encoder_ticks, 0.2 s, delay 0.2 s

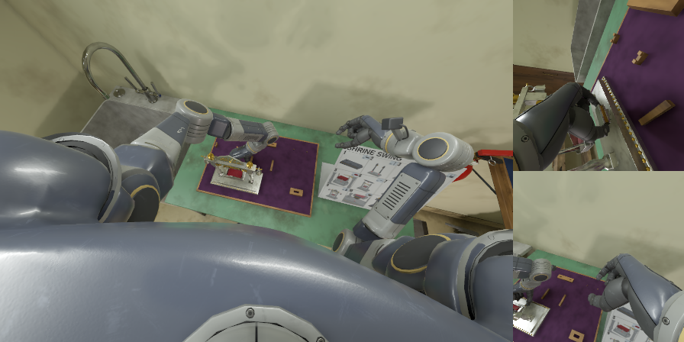R joints 40 14 -22 120 41 -96 13, 433 -173 363, 0 54 -84, 100 0 0, 19, tips 15 23 125, 15 70 126, 6 43 74, -10 40 66, -21 39 60. L joints 5 56 -113 43 75 -98 131, 371 170 75, -53 0 -85, 1 -100 -1, 24, tips 15 -19 124, 16 -71 125, 6 -45 63, -10 -43 56, -22 -42 51. Torso joints 807. Base. Head 13 68. Camera 89 13 823, 36 9 -93, 23 -97 0
2507,2205,1794,3418,2519,954,2195,19,15,23,125,15,70,126,6,43,74,-10,40,66,-21,39,60,2101,2682,764,2540,2904,928,3534,24,15,-19,124,16,-71,125,6,-45,63,-10,-43,56,-22,-42,51,807,0,0,2048,2200,2825

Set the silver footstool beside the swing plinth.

2507,2206,1793,3417,2519,955,2196,19,15,23,125,15,69,126,6,44,74,-10,40,66,-21,39,59,2096,2676,766,2526,2903,933,3528,9,16,-27,123,16,-64,124,6,-44,63,-10,-42,56,-22,-42,51,807,0,0,2048,2199,2825
